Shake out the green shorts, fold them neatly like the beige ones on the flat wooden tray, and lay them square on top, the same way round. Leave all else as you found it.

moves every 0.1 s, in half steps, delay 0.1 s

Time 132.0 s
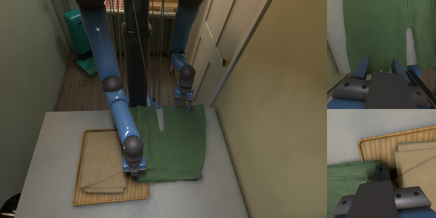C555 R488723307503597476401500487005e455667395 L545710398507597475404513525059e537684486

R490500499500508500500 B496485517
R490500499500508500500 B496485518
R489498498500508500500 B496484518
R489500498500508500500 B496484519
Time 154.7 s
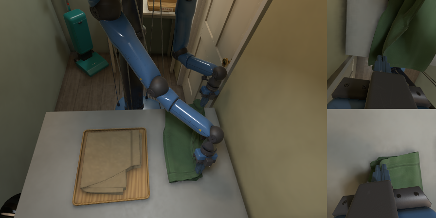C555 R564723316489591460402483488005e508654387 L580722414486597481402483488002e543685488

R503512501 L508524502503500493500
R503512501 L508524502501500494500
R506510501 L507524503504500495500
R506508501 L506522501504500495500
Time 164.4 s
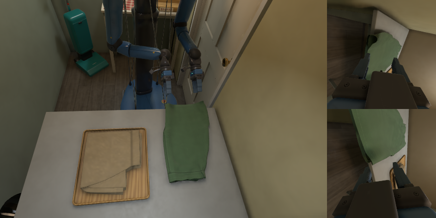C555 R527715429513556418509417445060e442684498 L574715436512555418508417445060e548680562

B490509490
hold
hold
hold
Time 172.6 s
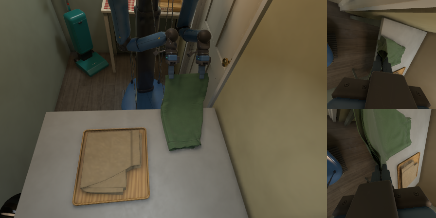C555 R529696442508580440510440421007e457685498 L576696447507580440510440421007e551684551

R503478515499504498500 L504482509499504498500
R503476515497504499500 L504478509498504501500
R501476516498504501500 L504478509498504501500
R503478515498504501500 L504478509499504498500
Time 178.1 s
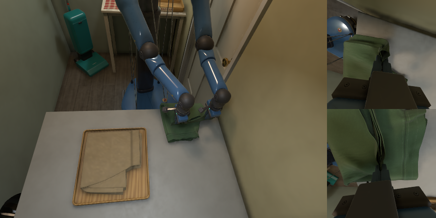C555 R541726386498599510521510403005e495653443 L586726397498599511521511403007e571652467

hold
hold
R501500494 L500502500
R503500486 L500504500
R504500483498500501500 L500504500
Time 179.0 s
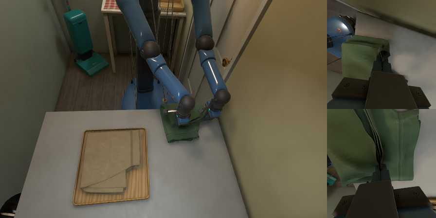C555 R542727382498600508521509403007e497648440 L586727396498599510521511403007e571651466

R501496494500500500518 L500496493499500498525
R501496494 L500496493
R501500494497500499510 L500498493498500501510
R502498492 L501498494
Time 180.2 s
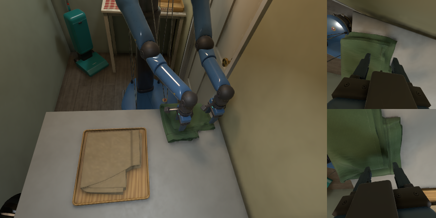C555 R543716377500600501521501402059e496651441 L587716391500600502521502402058e570654469

hold
R500500500 L500500500
hold
hold
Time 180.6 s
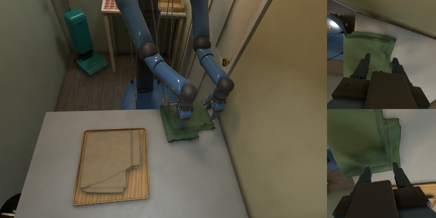C555 R542712379500600497521497402059e494655445 L587712393501600497521497402058e569658473

hold
R499496503
L499498503
hold
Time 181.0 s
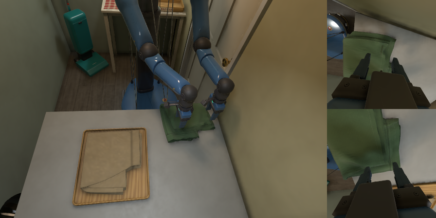C555 R542712379500600497521497402059e494655445 L587712393501600497521497402058e569658473

hold
hold
hold
R494486516489500498503 L494486513489502498504
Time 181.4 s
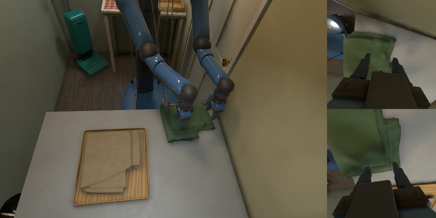C555 R542712379500600497521497402059e494655445 L587712393501600497521497402058e569658473

R486474530478502495506 L490474525478502495507
R480476546475504495500 L486476538475502495500
R475480554476504496508 L484480541476504496509
R475486557478502495500 L485486543478504495500
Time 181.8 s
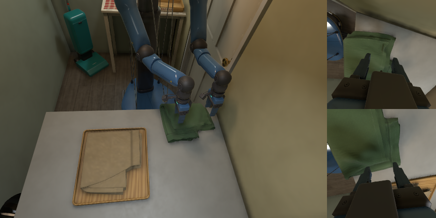C555 R540708384503599484519484403060e489666455 L585708397503599484519484403062e567668483

R475490554479502497503 L487490542479502497503
R478494555479504497500 L485494543479502497500
R479496556479504497500 L486494545479504497500
R479498556476502496500 L487498549478504495500
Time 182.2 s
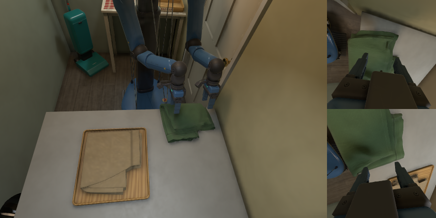C555 R534705396505594468516467407070e480677471 L582706407505594468516467407070e563677500

R481500555475502497505 L488502551475502495505
R482504557476502496500 L486508552473502496500
R484508556475502495503 L487512554475502497503
R484512556473502496500 L487514554475502497500
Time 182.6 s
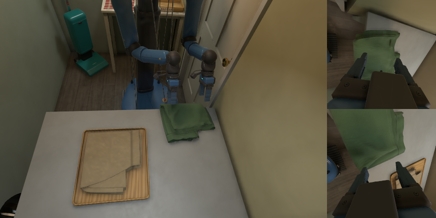C555 R530705409507587451513450414075e469683486 L579706418508587450513450414075e559684520

R485514555473502496500 L486516552473502496500
R486516552473502496500 L488520551473502496500
R485518550475502497504 L490524547473502496504
R485524548477502498500 L489530543475502497500
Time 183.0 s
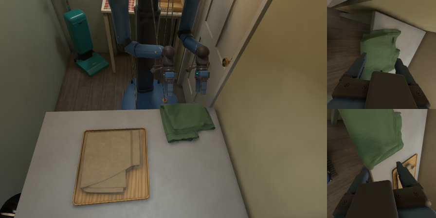C555 R526709422509573432509431428082e451685501 L576710431509573432509432428082e552684550

R487532542479500497500 L489536538477500498500
R490534535482500498500 L492540532482500498500
R490532528484500498503 L494538523484500498503
R493528519487500499500 L497532514487500499500
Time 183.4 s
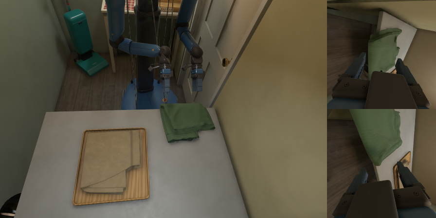C555 R523715431510561421507421439085e441684503 L573718439510561421508421439085e549681564

R496522512490500499500 L498524508490500499500
R499512506 L499514506494500499500
hold
hold
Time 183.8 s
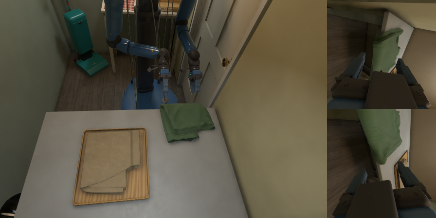C555 R523719433510556418507417444085e440684503 L573723441510556418507417444085e548680566

hold
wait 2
R500500500 L501500497
R500502500
hold
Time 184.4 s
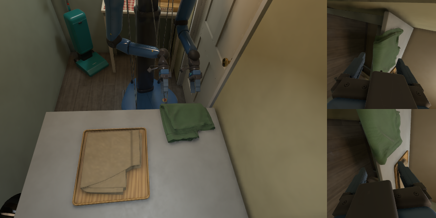C555 R523719433510556418507417444085e440684503 L573723441510556418507417444085e548680566

hold
hold
R499506498499496498500 L499510498499496498500
R495514496498492497500 L495520496500492496500
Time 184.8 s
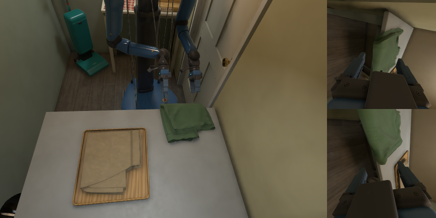C555 R523720433512556418507417445085e439684503 L573724440512556418507417445085e549680566

R493520493498490494500 L492528491498490494500
R493524490499488491500 L494532487497488492500
R497526488498486489500 L495532484499486491500
R497524485496484491500 L492530481499484491500
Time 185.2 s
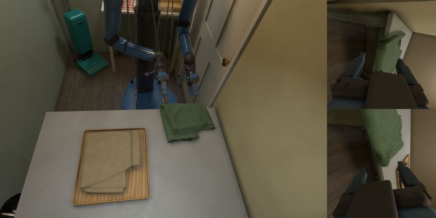C555 R522725431522554419507416446085e434683507 L572731438522554419508416446085e554681563

R499518479496484491500 L495526477496484491500
R499518477497484492500 L497522473496484491500
R501516473497484492500 L497518469497484492500
R502512470497486492500 L499514465497484492500
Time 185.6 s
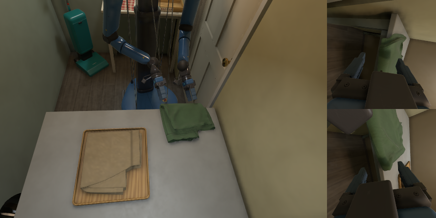C555 R522729427534551421508414449085e433682510 L571735433534551421508415449085e557683557

R505508468499488491500 L502508463497486492500
R509506466500488493500 L506502461498490494500
R509502463500492496500 L507498460500492496500
R509500466499494498500 L508496461501494497500
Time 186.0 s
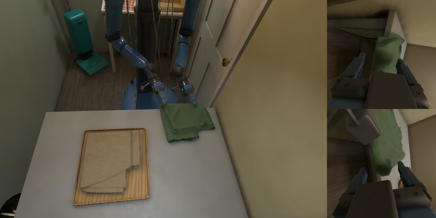C555 R523731418544547424508413450085e438683513 L571737423545547424508413451085e557685543

R509500473501496497500 L508496468502496499500
R508500478501498497500 L506494477
R504500488 L504496488
hold
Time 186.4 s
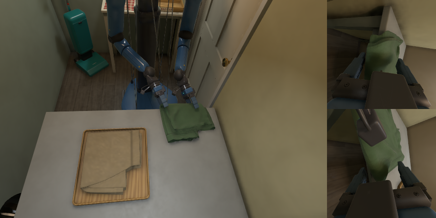C555 R525731413547547425508413451085e442684511 L573736418546547425508413451085e556685538

hold
hold
hold
R500500500500500500492 L500500500499498498492
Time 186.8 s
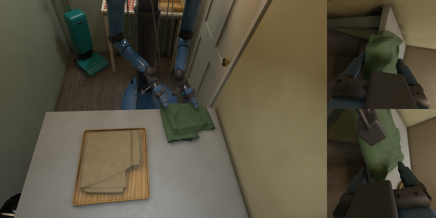C555 R525731413547547425508413451085e442684511 L573736418546547425508413451085e556685538

hold
L500500500500500500500
hold
R500500500500500500490 L498498501500500500490
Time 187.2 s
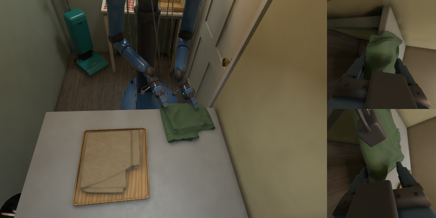C555 R525731413547547425508413451077e442684511 L573736418547547425508413451077e556685537

R501502502
R502502503500500500490 L499496503500500500490
R503502505 L499496506
R503504505500500500490 L499496506500500500490
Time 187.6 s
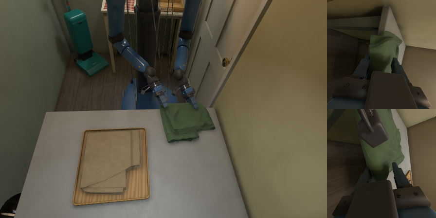C555 R525731414547547425508413451057e442684511 L573735418547547425508413451057e556685538

R502504506 L499494506
R500502504500500500491 L499494506500500500490
R500502504 L500496504
R501500502500500500490 L500494504500500500490
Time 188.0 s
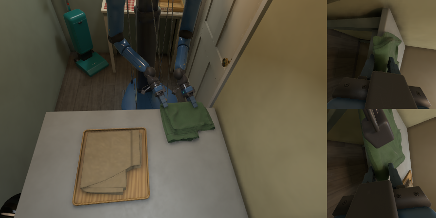C555 R525732415547547425508413451038e441684511 L573735419547547425508413451037e556685539

R499500503 L499494506
R499498503500500500490 L499494506500500500490
R499498503 L499496506
R499496503500500500491 L499496506500500500491
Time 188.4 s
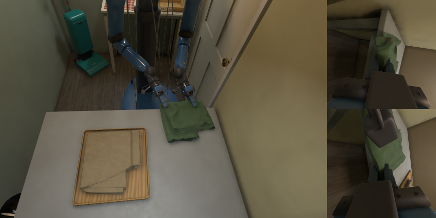C555 R526732415547547425508413451019e441683511 L572733421547547425508413451018e556685541

L500496504
R498500501500500500495 L500498504500500500494
R500500500500500500495 L500500504500500500494
L500498504500500500494
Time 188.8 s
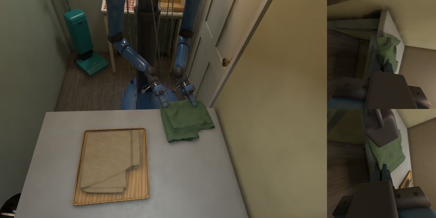C555 R526732416547547425508413450009e441683511 L572733421547547425508413451011e557685542

hold
hold
hold
R498496501 L501496502
R498484501e500484500 L501484502e500484500
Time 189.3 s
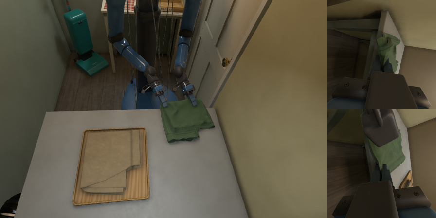C555 R526731416547547425508413450009e441683511 L572732422547547425508413451011e557685542

R500468500e500468500 L500470500e500468500
R500456500e500460500 L500456500e500460500
R497448499e498460501 L501446502e500460504
R498452501e498460501 L501450502e500460504
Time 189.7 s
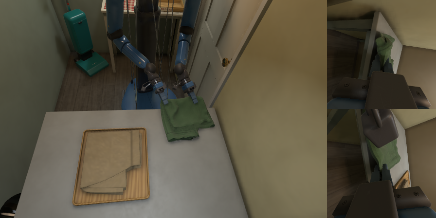C555 R526722416547547425508413450009e440676512 L572723422547547425508413451011e557677543

R498460501e500460500 L500460500e500460500
R499460498e500460500 L500462500e500460500
R499460498e500460500 L500460500e500460500
R500460500e500460500 L501460502e501460502
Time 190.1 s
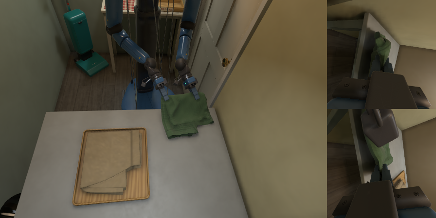C555 R526714415547547425508414450009e440669512 L572715422547547425508413451011e557671543

R498460501e500460500 L501460502e500460500
R498468501e502460499 L501468502e499460498
R498482501e503470498 L500482500e501470497
L500494500
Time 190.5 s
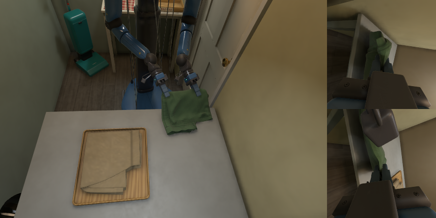C555 R526707416547547425508413450009e441660512 L572708422547547425508413451011e557662542

hold
hold
hold
hold
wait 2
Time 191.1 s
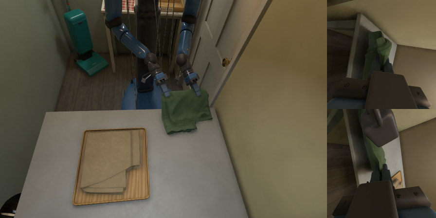C555 R526707416547547425508414450009e441658511 L572708422547547425508413451011e557660542

R499490498503502501500 L500490500503502501500
R497482499506502501500 L500480500506502501500
R498474501508502502500 L499472498507504500500
R498468501511504502500 L499466498510504501500
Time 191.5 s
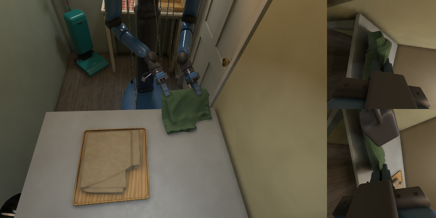C555 R525704416546550426508415448009e441658511 L572705422546549426508415448011e557660543

R499462503513506501500 L501458497512504500500
R498458504513506501500 L501454497513506501500
R498456504514506503500 L501454497513506501500
R499454506514506503500 L500454496513506501500
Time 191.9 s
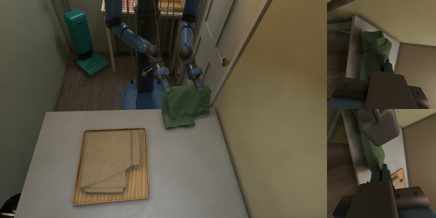C555 R525695416542558431507422438009e441659511 L572695421542557429506421440011e556660542

R499454506514506503500 L501454494513506501500
R499456506516506502500 L502454496513506501500
R500460507514508500500 L501456497514508500500
R501464509516512499500 L500460496515512497500
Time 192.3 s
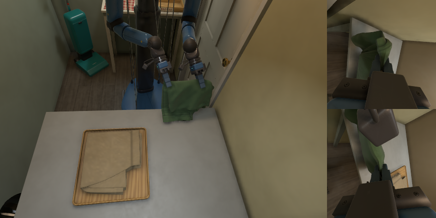C555 R525686418539565435505428430009e443659509 L572687420538563433504426433011e556660539

R500468512518516498500 L502466496515514497500
R503468512518516498500 L503468498516516499500
R505468516518516498500 L503468498518516498500
R509468521518518498500 L506466498517516496500
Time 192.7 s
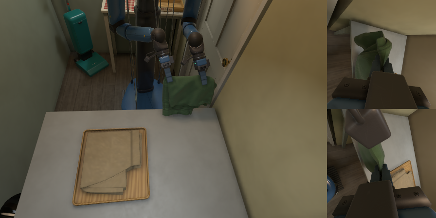C555 R526679420533573440496438422009e447660505 L572679419532571437495435424011e556660534

R511470524518518498500 L508466497517516496500
R514468525518516498500 L508468497517516496500
R515468526518516498500 L508466497518518498500
R516466528517516496500 L511466498518518498500
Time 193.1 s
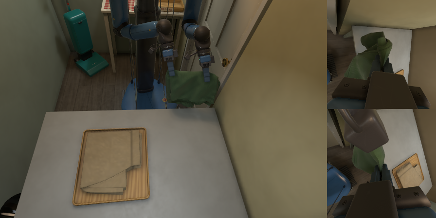C555 R528672426527580447484449415009e453660500 L574672419526578443484446418011e556660526

R518466531517516496500 L511466498517516496500
R518468531516516499500 L511468498515514497500
R516472528516514499500 L509472499513514499500
R515476526513512499500 L509474499513512499500
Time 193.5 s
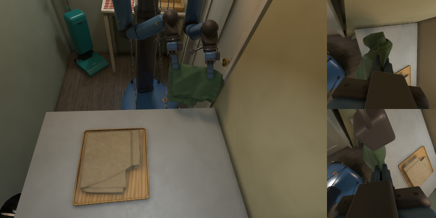C555 R532665432522586454472460413009e462660494 L576665418521584450472456414011e557658516

R511480521511510498500 L507478500511510498500
R508484516509508499500 L504484500508508497500
R504490509 L503490501
hold
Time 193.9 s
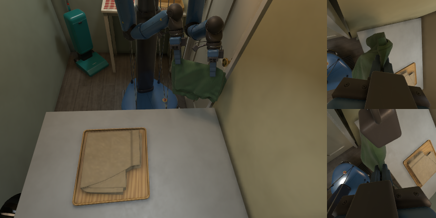C555 R535661436520589459466467412009e468659491 L578661418519587455466463414011e559656509

hold
hold
hold
hold
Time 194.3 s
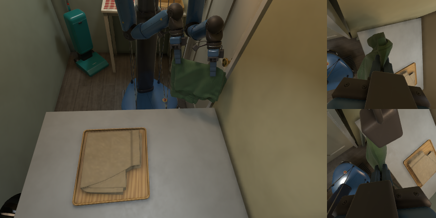C555 R535661436520589459466467412009e468659491 L578661418519587455466463414011e559656509

hold
hold
hold
hold
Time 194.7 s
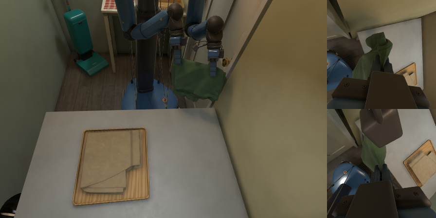C555 R535661436520589459466467412009e468659491 L578661418519587455466463414011e559656509

hold
hold
hold
hold
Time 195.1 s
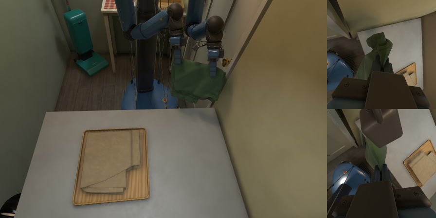C555 R535661436520589459466467412009e468659491 L578661418519587455466463414011e559656509

hold
hold
hold
hold
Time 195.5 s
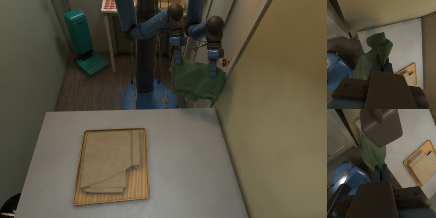C555 R535661436520589459466467412009e468659491 L578661418519587455466463414011e559656509

hold
hold
hold
hold
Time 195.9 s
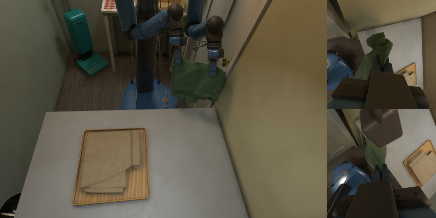C555 R535661436520589459466467412009e468659491 L578661418519587455466463414011e559656509

hold
hold
hold
hold
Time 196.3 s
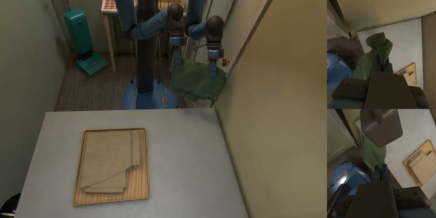C555 R535661436520589459466467412009e468659491 L578661418519587455466463414011e559656509

hold
hold
hold
hold
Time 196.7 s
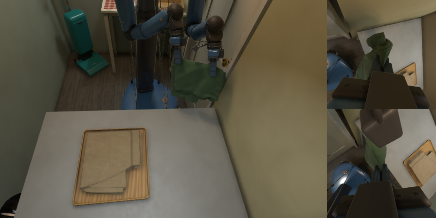C555 R535661436520589459466467412009e468659491 L578661418519587455466463414011e559656509

hold
hold
hold
hold
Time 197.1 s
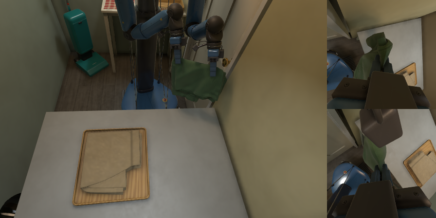C555 R535661436520589459466467412009e468659491 L578661418519587455466463414011e559656509

hold
hold
hold
hold
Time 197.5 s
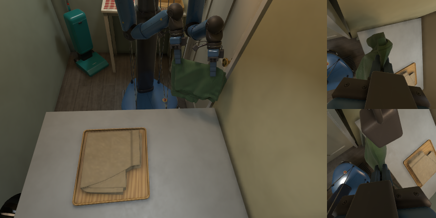C555 R535661436520589459466467412009e468659491 L578661418519587455466463414011e559656509

hold
hold
hold
hold
